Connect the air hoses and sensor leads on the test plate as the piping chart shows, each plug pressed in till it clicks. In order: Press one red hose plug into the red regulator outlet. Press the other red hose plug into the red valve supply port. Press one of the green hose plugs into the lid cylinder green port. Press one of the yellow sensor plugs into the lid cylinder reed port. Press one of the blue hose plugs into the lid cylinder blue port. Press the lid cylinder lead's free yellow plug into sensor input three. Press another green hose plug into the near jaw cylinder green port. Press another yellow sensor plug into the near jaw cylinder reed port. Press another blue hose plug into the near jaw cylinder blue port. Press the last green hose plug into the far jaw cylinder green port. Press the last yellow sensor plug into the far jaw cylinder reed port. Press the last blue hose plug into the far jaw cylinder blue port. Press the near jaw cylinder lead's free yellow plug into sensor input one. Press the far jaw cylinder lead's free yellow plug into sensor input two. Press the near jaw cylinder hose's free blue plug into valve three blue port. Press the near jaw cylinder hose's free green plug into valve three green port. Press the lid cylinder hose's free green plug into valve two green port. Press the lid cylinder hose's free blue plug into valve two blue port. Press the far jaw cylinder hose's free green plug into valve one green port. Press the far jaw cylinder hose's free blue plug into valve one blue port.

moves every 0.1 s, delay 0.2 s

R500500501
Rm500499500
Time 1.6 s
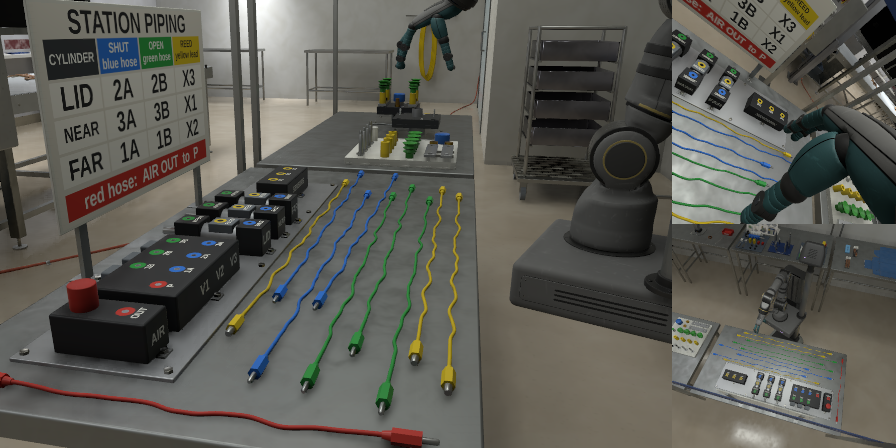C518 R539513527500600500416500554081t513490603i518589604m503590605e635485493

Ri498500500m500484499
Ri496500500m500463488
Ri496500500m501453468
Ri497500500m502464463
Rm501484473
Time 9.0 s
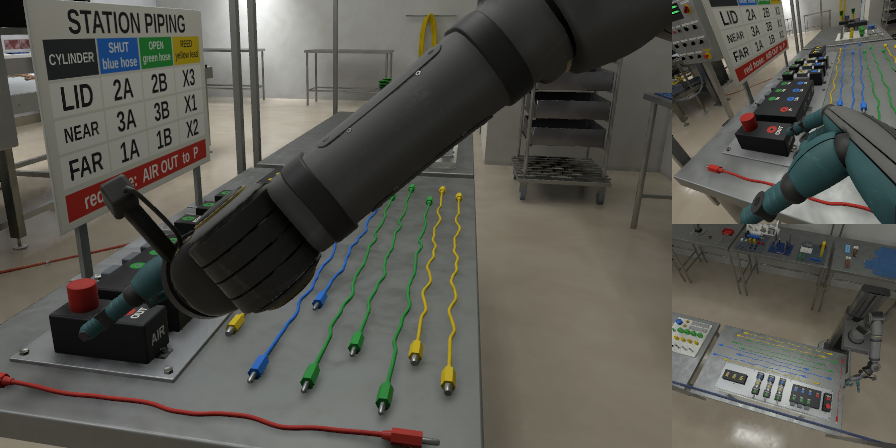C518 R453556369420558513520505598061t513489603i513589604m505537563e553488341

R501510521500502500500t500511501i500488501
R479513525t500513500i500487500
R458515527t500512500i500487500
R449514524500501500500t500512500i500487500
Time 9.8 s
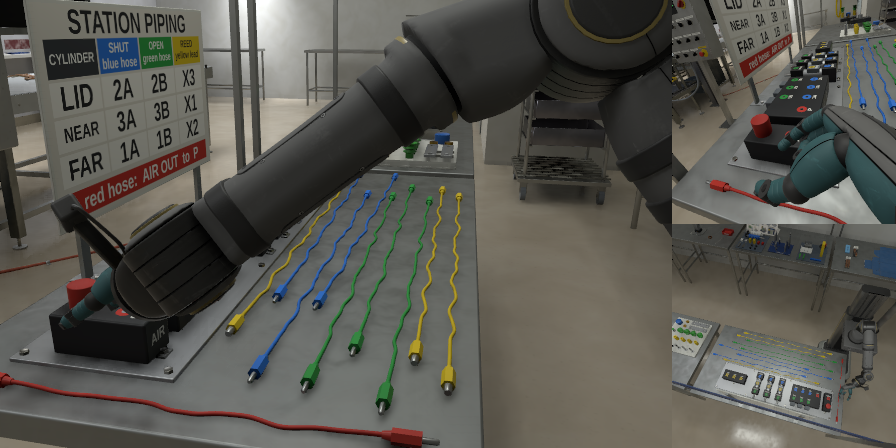C518 R437563381420558515522505597023t513514605i513562605m505537563e540497350

R477531508t500503500
R488527504t500504499i500495499
R496517501t501519495i502482494m500500498
Rt500504499i500497499m501500500
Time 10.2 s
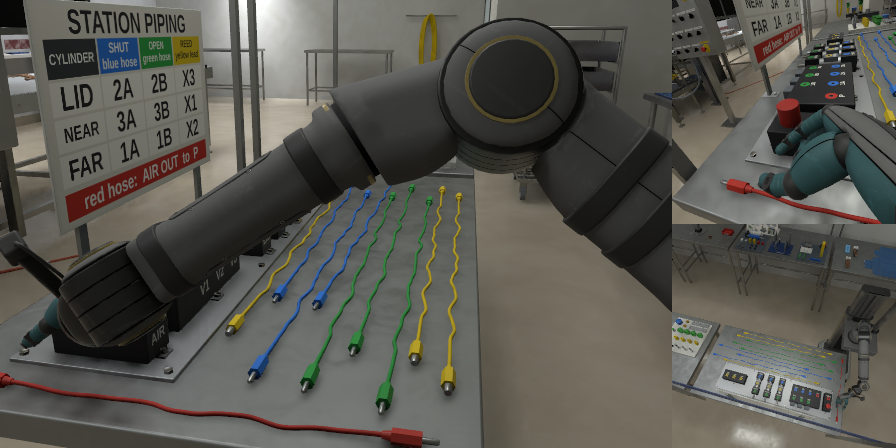C518 R425573386420558515523505597014t513520605i513556605m505537563e529510354

Rt501513496i502489496m500500498
Rt499492502i498510503m500500501
hold
Ri498510503
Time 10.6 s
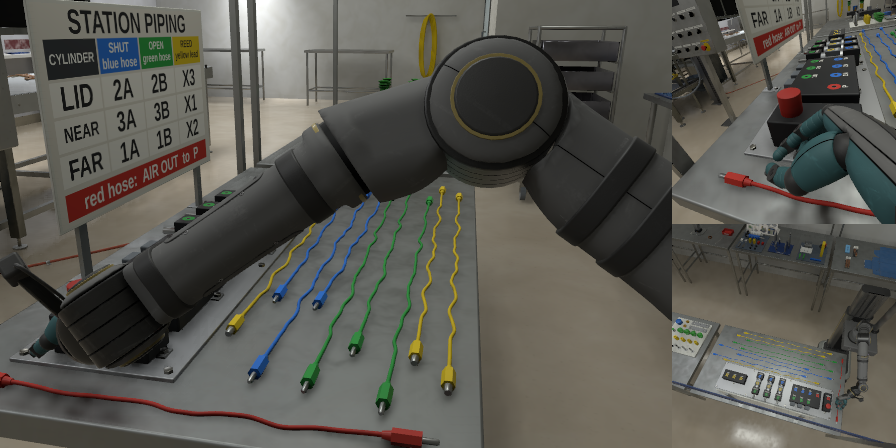C518 R425576386420558515522505597000t514532602i515545602m505537561e527513354

hold
hold
hold
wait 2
R492503502
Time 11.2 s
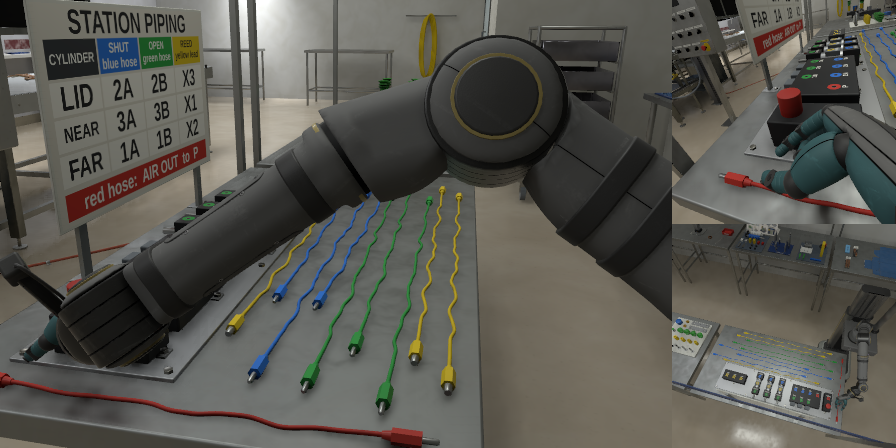C518 R425576386420558515522505597011t512523604i513556605m505537562e527513354

R483507504
R472513505
R468515506500499500500
R471517505
R477519504
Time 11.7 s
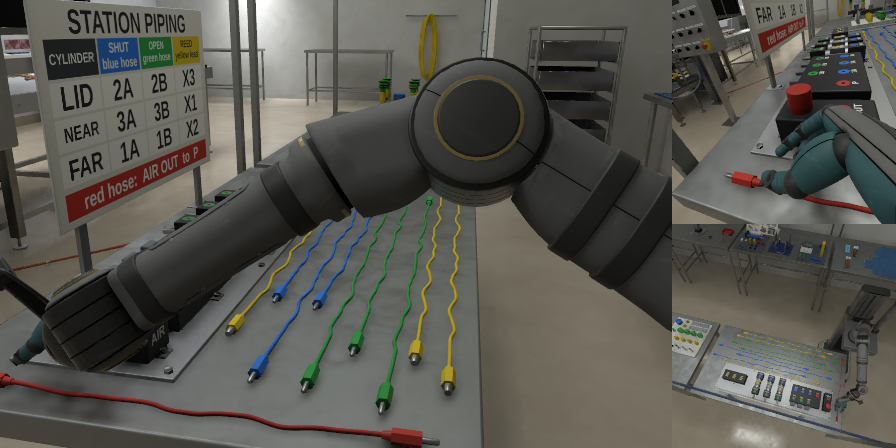C518 R420578387420558515522505597011t512523604i513556605m505537562e523518354

R485519503
R491517501
R496511501
hold
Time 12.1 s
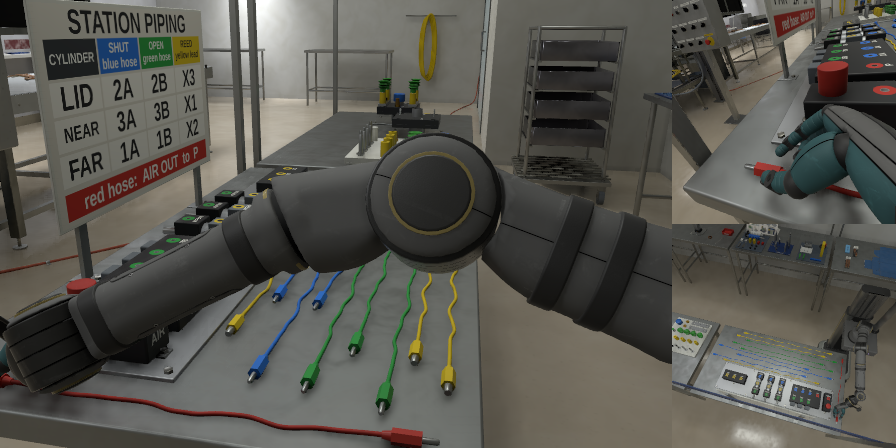C518 R411585388420558515522505597011t512523604i513556605m505537562e517530352

hold
hold
Rt500505500i500496500
hold
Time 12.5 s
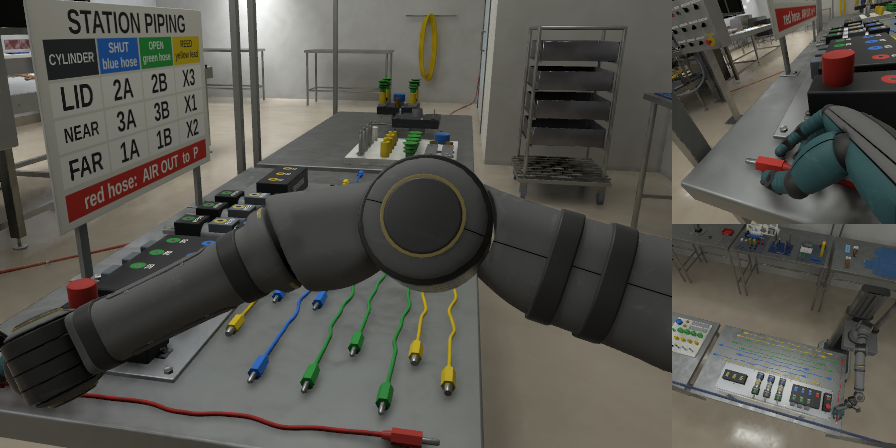C518 R410587388420558515522505598011t512523604i513555605m505537562e516532352

Ri500496500
Rt500504500i500495500
Rt501500500i499499500
Rt501508498i501491497m500500499
Rt502516494i503483493m500500497
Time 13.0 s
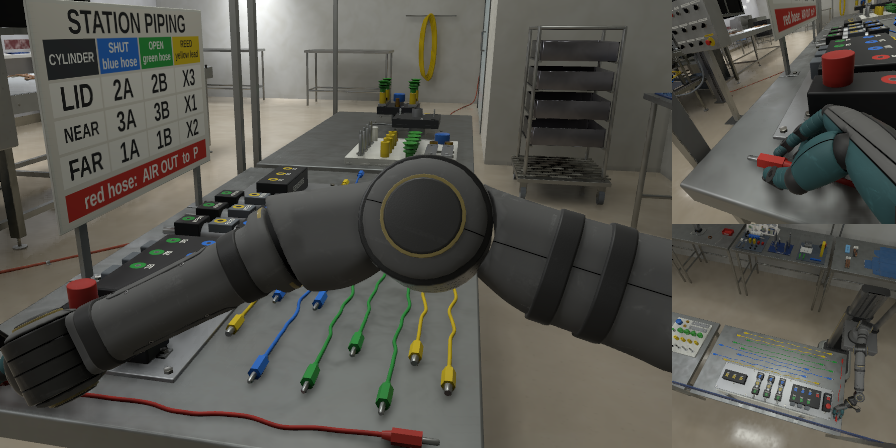C518 R410587388420558515522505598005t513527605i513552606m505537562e516532352

Rt502522491i504478490
Rm500500497
Ri503480491m500500497
R502496499501498499500
